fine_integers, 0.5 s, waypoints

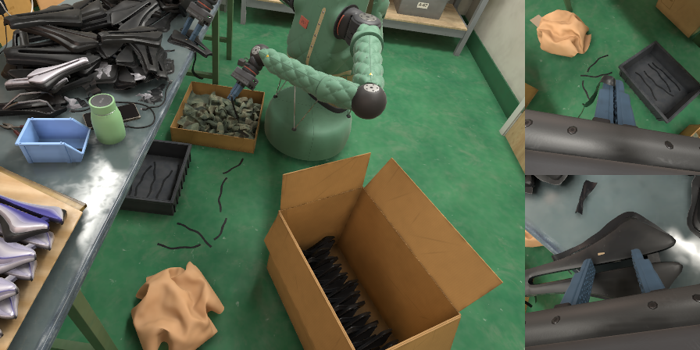R 719 -152 766, 63 3 -78, 7 -100 2, 50. L 697 136 619, 74 8 -67, 1 -99 -11, 2. Camera 1424 1138 1506, -47 -49 -73, -78 61 9
71924,-15227,76554,-29555,-1106,-10476,4953,69659,13606,61918,-27762,556,-12211,163

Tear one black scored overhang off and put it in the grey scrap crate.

72094,-15381,74860,-29517,-1202,-9938,4965,69690,13600,61870,-27755,554,-12202,0
